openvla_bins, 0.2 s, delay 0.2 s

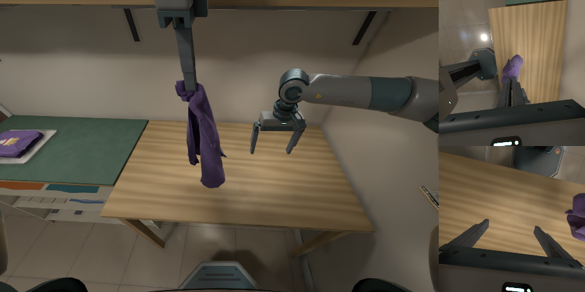R 195 15 621, 0 67 74, -100 0 0, 128. L -65 -144 370, 0 66 75, 0 -75 66, 4. Base. Head 0 48. Camera 685, 0 -67 -75

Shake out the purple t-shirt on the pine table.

128 128 128 128 128 128 255 128 128 128 128 128 128 11 128 128 128 128 128
